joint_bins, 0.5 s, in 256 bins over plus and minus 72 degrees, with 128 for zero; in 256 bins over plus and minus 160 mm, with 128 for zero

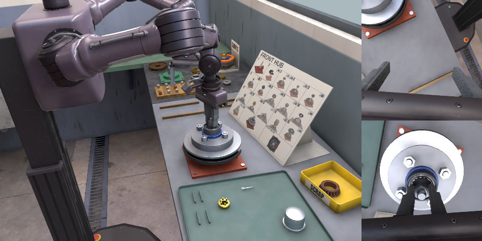R joints 106 29 -115 102 -71 10 140, 460 -114 155, 0 0 -100, -36 93 0, 23. L joints 111 44 -118 105 -64 29 30, 434 143 189, -18 -30 -94, -84 54 0, 110. Torso joints 818. Base. Camera 199 -1010 705, 15 85 -50, 98 -21 -7

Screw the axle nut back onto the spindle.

132 127 123 129 132 130 99 88 128 128 128 128 128 128 128 254 128 128 128 128
